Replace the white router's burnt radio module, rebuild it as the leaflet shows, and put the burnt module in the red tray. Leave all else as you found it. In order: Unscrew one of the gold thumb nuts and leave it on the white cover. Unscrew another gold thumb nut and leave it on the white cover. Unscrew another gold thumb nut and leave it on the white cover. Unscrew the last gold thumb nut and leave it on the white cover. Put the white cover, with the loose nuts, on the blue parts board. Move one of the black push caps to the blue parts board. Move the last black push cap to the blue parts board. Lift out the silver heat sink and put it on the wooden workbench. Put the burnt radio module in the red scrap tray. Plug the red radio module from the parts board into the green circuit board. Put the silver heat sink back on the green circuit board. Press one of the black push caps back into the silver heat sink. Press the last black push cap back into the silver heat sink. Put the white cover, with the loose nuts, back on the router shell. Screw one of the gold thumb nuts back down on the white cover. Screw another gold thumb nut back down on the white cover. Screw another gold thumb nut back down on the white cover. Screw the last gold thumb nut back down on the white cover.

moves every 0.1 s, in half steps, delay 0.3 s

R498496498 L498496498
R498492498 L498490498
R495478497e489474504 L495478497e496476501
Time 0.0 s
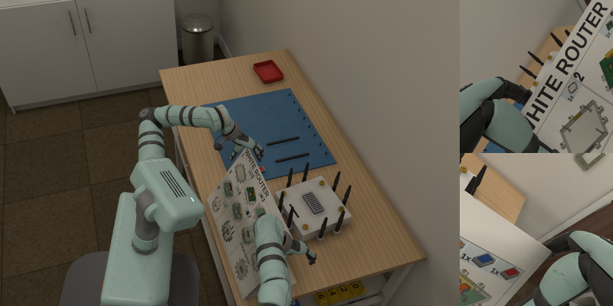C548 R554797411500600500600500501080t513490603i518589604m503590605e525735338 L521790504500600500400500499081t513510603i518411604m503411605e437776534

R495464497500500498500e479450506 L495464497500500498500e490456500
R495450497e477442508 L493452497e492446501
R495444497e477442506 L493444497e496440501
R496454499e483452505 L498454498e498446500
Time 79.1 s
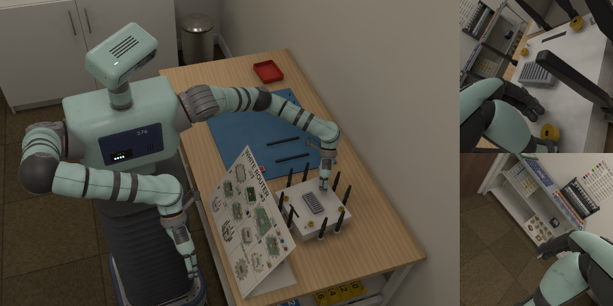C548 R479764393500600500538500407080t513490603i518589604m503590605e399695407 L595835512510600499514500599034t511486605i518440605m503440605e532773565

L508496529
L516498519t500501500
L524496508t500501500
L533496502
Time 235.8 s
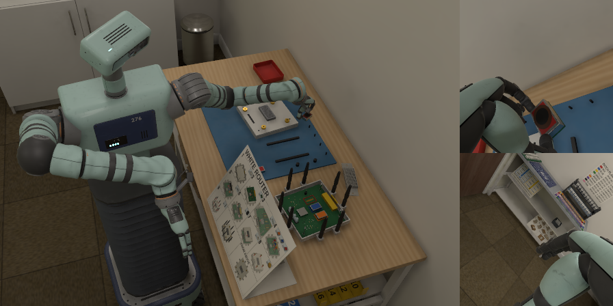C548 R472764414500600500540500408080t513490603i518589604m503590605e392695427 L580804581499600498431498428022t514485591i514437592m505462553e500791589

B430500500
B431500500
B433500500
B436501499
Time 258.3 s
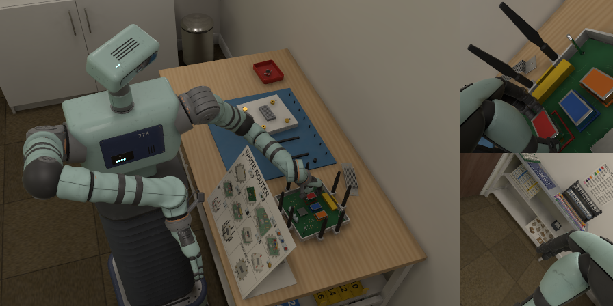C548 R482764392500600500540500408080t513490603i518589604m503590605e402695404 L586841503498600501408499460035t513486605i518438605m503438605e519796553

hold
L496496501
hold
L498496500t501487498i499508499m501505499
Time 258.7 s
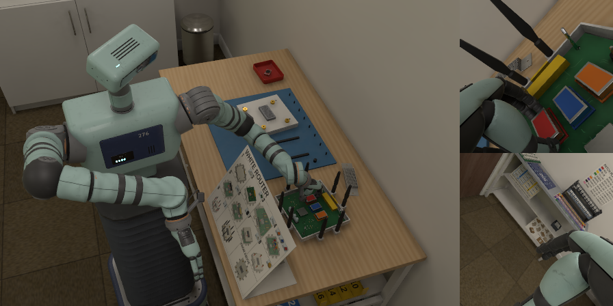C548 R482764392500600500540500408080t513490603i518589604m503590605e402695404 L586844502498600501408499461035t513486605i518438605m503438605e519797552

Lt500495500i500503500m500502500
Lt500501500i500499500m500499500
Lt500501500i500499500m500499500
Lt500501500i500498500m500498500
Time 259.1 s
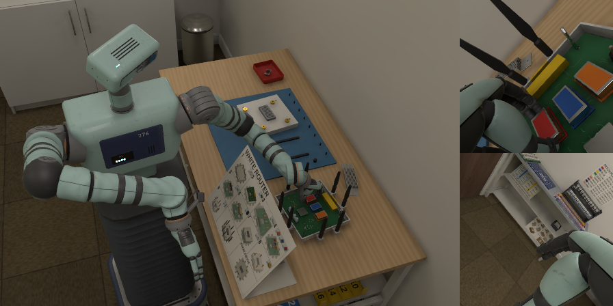C548 R482764392500600500540500408080t513490603i518589604m503590605e402695404 L586844502498600501408499461036t513486605i517438606m504438605e519797552

Lt500502500i500498500m500497500
Lt500505500i500494500m500494500
hold
Lt500502500
hold
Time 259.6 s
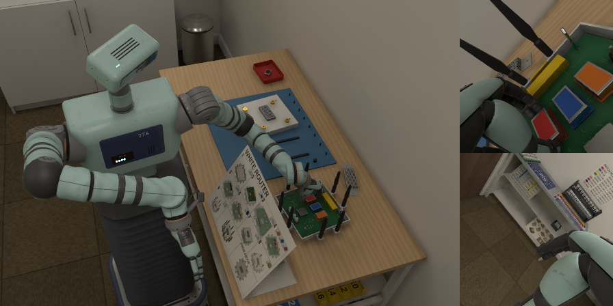C548 R482764392500600500540500408080t513490603i518589604m503590605e402695404 L586844502498600501408499461043t513490605i517435606m503434606e519797552

L498494500
L498486500
L496478501e505494503
L496474501500500498500
L496476499
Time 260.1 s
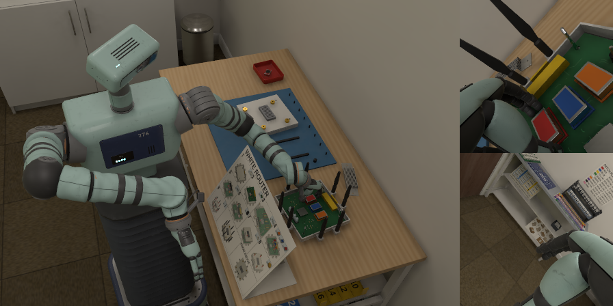C548 R482764392500600500540500408080t513490603i518589604m503590605e402695404 L586843502498600501408499461049t513492605i517431606m503431606e519797552

L496484499500500498500
hold
hold
hold
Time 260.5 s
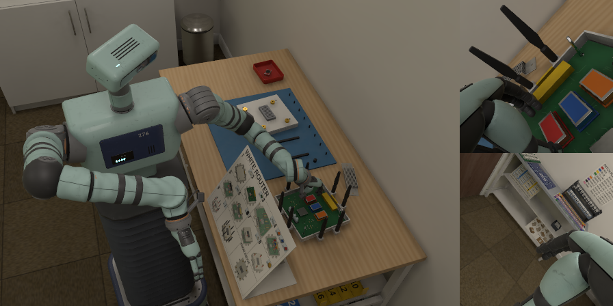C548 R482764392500600500540500408080t513490603i518589604m503590605e402695404 L586839502500600500408500461049t513492605i517431606m503431606e519796553

Lt500495500i500504500m500505500
hold
Li500505500m500505500
Lt500496500i500505500m500506500
Lt500496500i500506500m500506500
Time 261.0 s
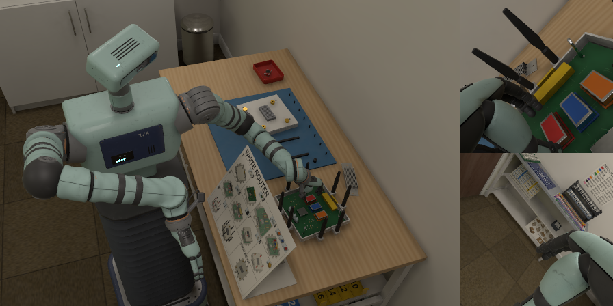C548 R482764392500600500540500408080t513490603i518589604m503590605e402695404 L586839502500600500408500461043t513489605i517433606m503434606e519796553

Lt500496500i500506500m500506500
Lt500495500i500507500m500506500
Lt500495500i500507500m500506500
Lt500494500i500507500m500506500
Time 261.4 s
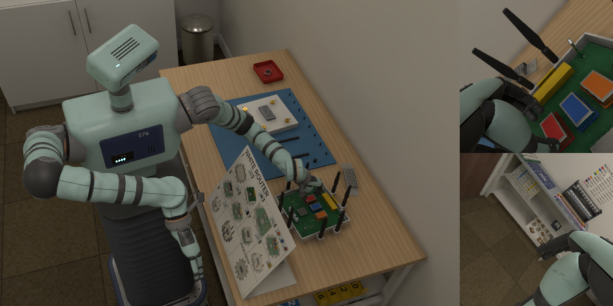C548 R482764392500600500540500408080t513490603i518589604m503590605e402695404 L586839502500600500408500461032t513484605i517440606m503441606e519796553

Lt500494500i500507500m500506500
Lt500494500i500507500m500506500
Lt500494499i500507499m500506499
Lt500494499i500507499m500506499
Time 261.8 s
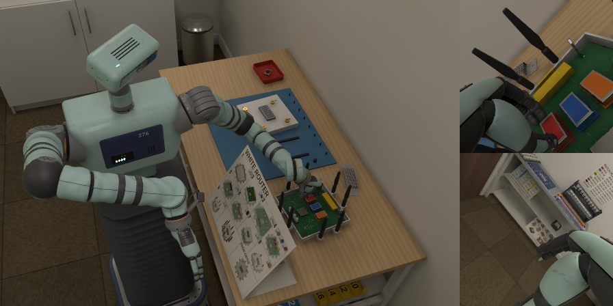C548 R482764392500600500540500408080t513490603i518589604m503590605e402695404 L586839502500600500408500461018t513478605i517448606m503448606e519796553

Lt500494500i500506500m500506500
Lm500505500
Lt500496500
L498500500t500494500
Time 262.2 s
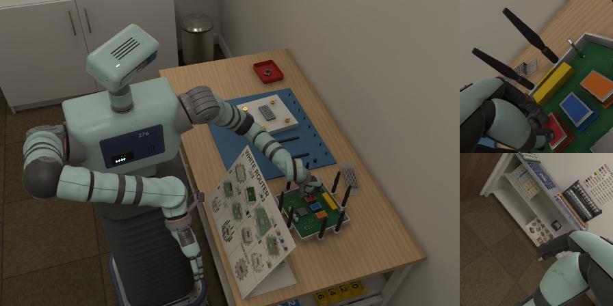C548 R482764392500600500540500408080t513490603i518589604m503590605e402695404 L586839502500600500408500461003t513472604i517456605m503455605e519796553

L498508500t500494500
L498514502t500497500i500501500
L498516502t500494497i500505498m500502499
L498514500t500496499i500504499m500501500
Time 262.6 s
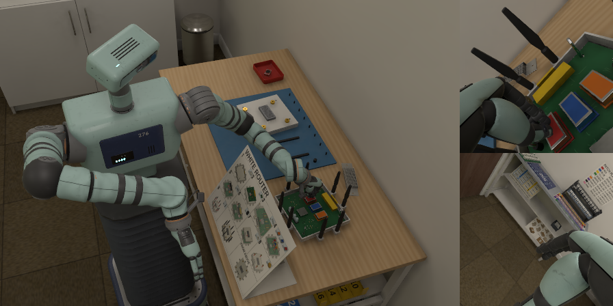C548 R482764392500600500540500408080t513490603i518589604m503590605e402695404 L586840502500600500408500461000t513467605i517457606m503458605e519796553

L498514500t501490497i499507498m500503499
L498516502t502485494i499510496m501504498
Lt502489496i499508497m500503498
L501510504t502491497
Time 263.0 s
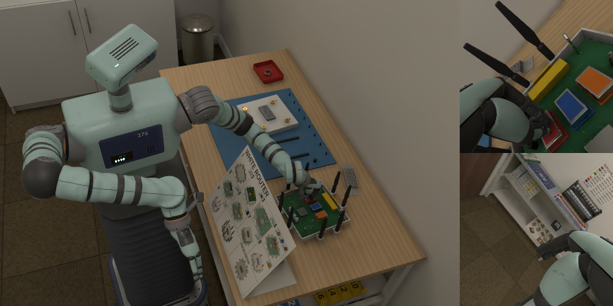C548 R482764392500600500540500408080t513490603i518589604m503590605e402695404 L586841502500600500408500461000t512465604i518458606m503459605e519796553

L501500504t501493497i499505498m500502499
L501488504t502490496i499507497
L499478504t502489496m501502499
L496476501t502490497i499506498
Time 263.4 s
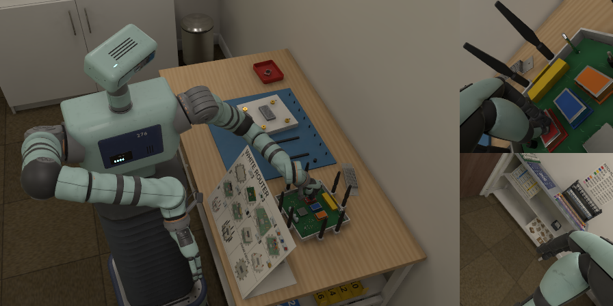C548 R482764392500600500540500408080t513490603i518589604m503590605e402695404 L586841502500600500408500461000t512464604i518459605m503460604e519797553

Lt502491497i499505498m500502499
Lt502492497i499504498
Lt502493498i499503499m500501500
Lt502494498i499502499
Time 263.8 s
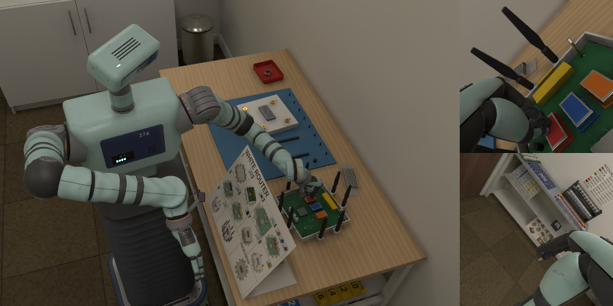C548 R482764392500600500540500408080t513490603i518589604m503590605e402695404 L586838502500600500408500461000t511465604i518460605m504460605e519797553

Lt501498499i500499500m500499500
hold
Lm500500499
Lt501496499i500501500m500501500
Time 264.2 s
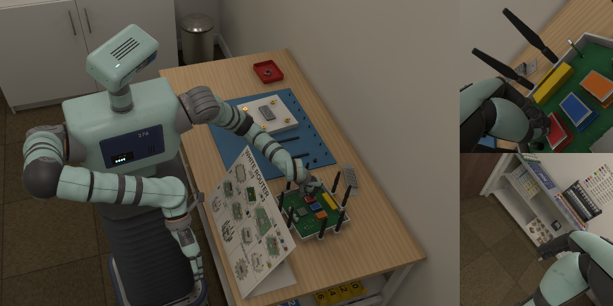C548 R483764392500600500540500408080t513490603i518589604m503590605e402695404 L586839502500600500408500461000t512466604i518459605m504459605e519797553

L498494500i501500500e505494503
L498482502t501504500i501492502m500492502e507494505
L501468508t500520501i502477503m500480502e505492507
L511452526500506500500t500529500i501468501m500473500
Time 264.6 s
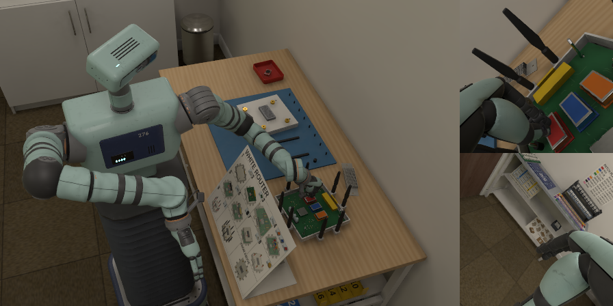C548 R482764392500600500540500408080t513490603i518589604m503590605e402695404 L586838502500600500408500461000t512466604i518459605m504459605e519796553

L521444547500510500500t500526499i500471499
L531458567500516500500i498483497m500484499
L542478582500520500500
L554488583500520498500t501502500i499498499
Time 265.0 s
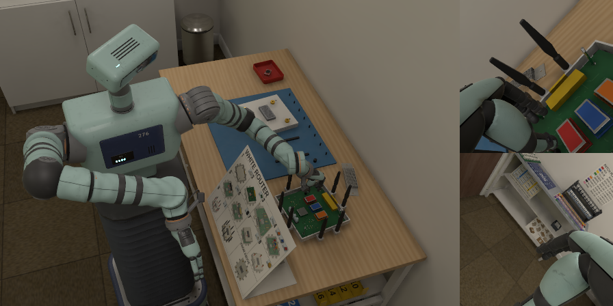C548 R483764392500600500540500408080t513490603i518589604m503590605e402695404 L589830507500600500407500464044t512490605i520432608m503435606e520791558

L563490576500522498500
L576492559500522500500
L587496543500522498500
L592500525498522498500
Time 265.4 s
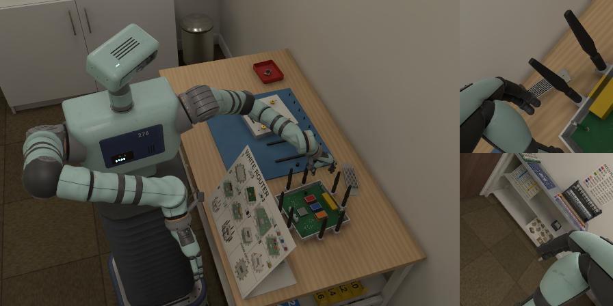C548 R482764392500600500540500408080t513490603i518589604m503590605e402695404 L600827524499600500402499480058t513496604i518425605m503426606e521780569

L594504513500520498500
L583518507500518498500
L564534504500514498500
L535536504499508496500
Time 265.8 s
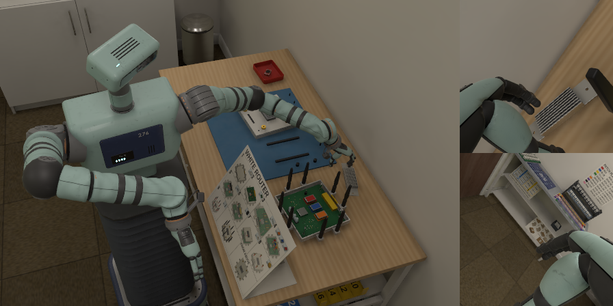C548 R482764392500600500540500408080t513490603i518589604m503590605e402695404 L621827531499600500400499496058t513496604i518425605m503426606e532775563

L511530502
L498516500
L496504499
hold
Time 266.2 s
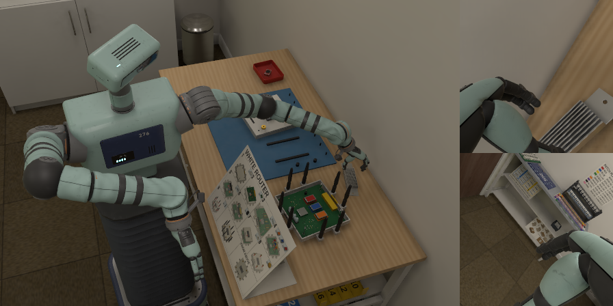C548 R483764392500600500540500408080t513490603i518589604m503590605e402695404 L630835532499600499400499503058t513496604i518425605m503426606e538777554

hold
hold
hold
L496504501
L496516501
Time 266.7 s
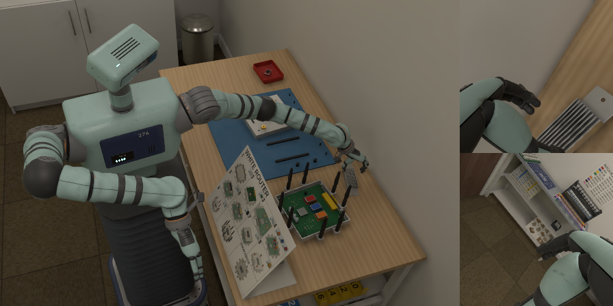C548 R482764392500600500540500408080t513490603i518589604m503590605e402695404 L630836531500600499400500503058t513496604i518425605m503426606e538777554

L496532501502498500500
L498542500
L498536500
L496524499
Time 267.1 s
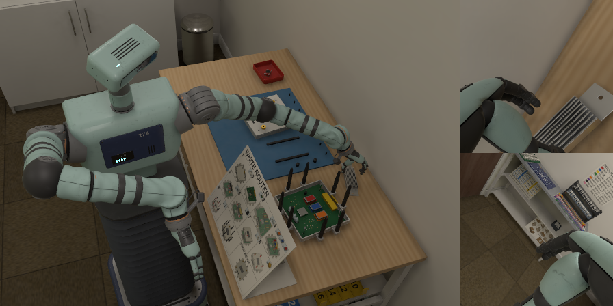C548 R482764392500600500540500408080t513490603i518589604m503590605e402695404 L630841531500600500400500502058t513496604i518425605m503426606e538779552

L496508501
L496498503
hold
hold
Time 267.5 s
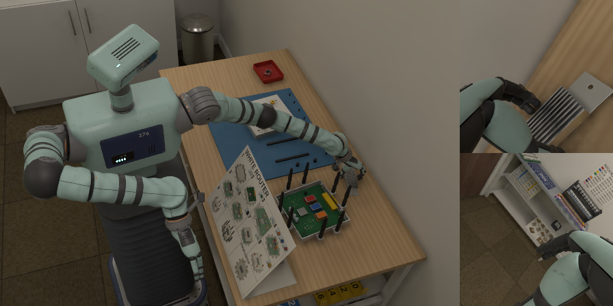C548 R483764392500600500540500408080t513490603i518589604m503590605e402695404 L630847531500600500400500502058t513496604i518425605m503426606e538781548

Lt500496500i500503500m500503500
Lt500494500i500505500m500505500
Li500505500m500505500
Lt500495500i500505500m500505500
Lt499495500i500505500m500506499
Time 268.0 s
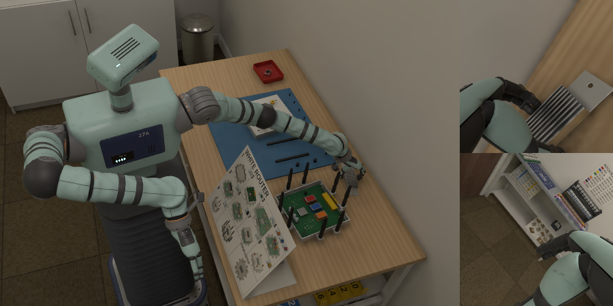C548 R482764392500600500540500408080t513490603i518589604m503590605e402695404 L630847531500600500400500502053t513493604i518428605m503428606e538781548

Li500505500m500506499
Lt500496500i500505500m500505500
Lt500501500i500502500m500499500
Lt501490499i500505499m500503499
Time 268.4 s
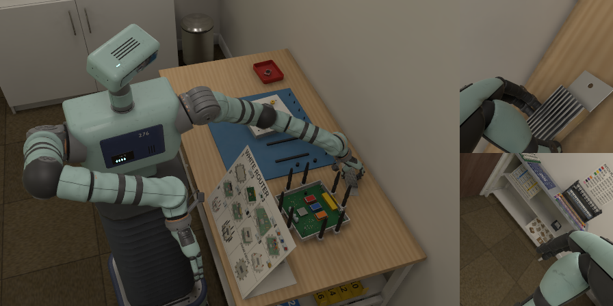C548 R482764392500600500540500408080t513490603i518589604m503590605e402695404 L630847531500600500400500502042t513489604i518434605m503435605e538781548

Lt501479496i500511498m500506498
Lt502471493i499517496m500509497
Lt502473493
Lt502473493i499518496m500511498
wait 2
L498482500
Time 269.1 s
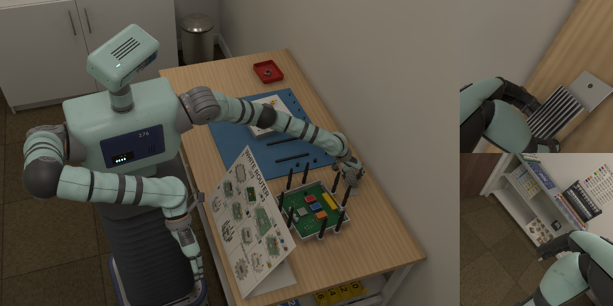C548 R482764392500600500540500408080t513490603i518589604m503590605e402695404 L630847531500600500400500502038t513486604i517436605m503435605e538781548

L498464500
L496438501
L496416501
L496402501
L493398497
